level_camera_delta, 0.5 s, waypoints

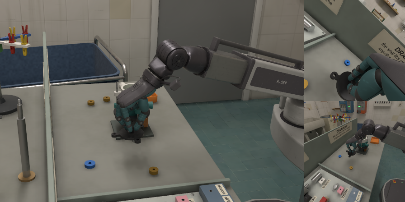R -35 567 1044, 0 100 0, -96 0 -27, 6, tips 15 35 122, 23 54 121, 7 58 123, -8 29 64, -17 31 57. Base. Camera 667, 2 42 91, 100 -4 0

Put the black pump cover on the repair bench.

R499572491500501500494t502515494i499494498m499491496r500500499l502500500 B500500500
